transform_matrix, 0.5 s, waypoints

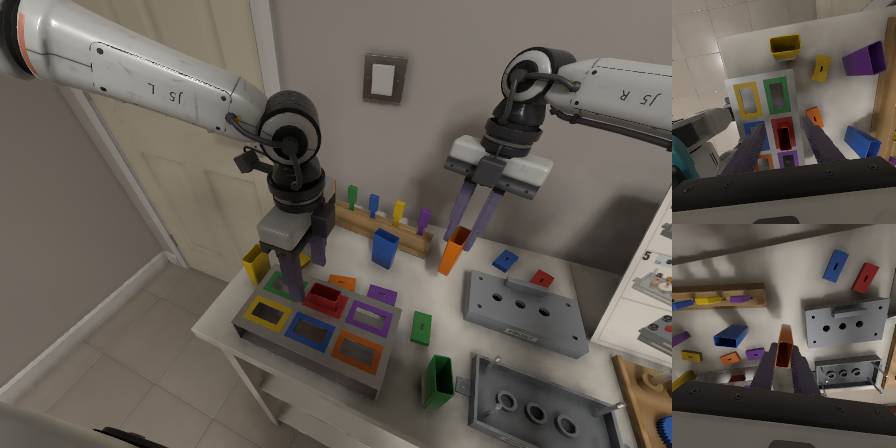R 538 -94 145, -15 7 -99, -40 -91 0, 24. L 402 146 119, 0 0 -100, 99 -12 0, 67. Base. Camera 149 23 500, 70 21 -69, 28 -96 0
right matrix: 0.902 -0.403 -0.152 0.538 -0.397 -0.915 0.071 -0.094 -0.168 -0.004 -0.986 0.145; gripper: 0.024
left matrix: 0.124 0.992 0.002 0.402 0.992 -0.124 -0.003 0.146 -0.003 0.002 -1.000 0.119; gripper: 0.067
base: 0.000 0.000 0.000

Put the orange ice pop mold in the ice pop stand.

right matrix: 0.436 -0.897 -0.076 0.422 -0.882 -0.442 0.162 -0.020 -0.179 -0.003 -0.984 0.182; gripper: 0.021
left matrix: 0.148 0.989 -0.004 0.437 0.989 -0.148 0.000 0.263 -0.001 -0.004 -1.000 0.111
base: 0.000 0.000 -0.001
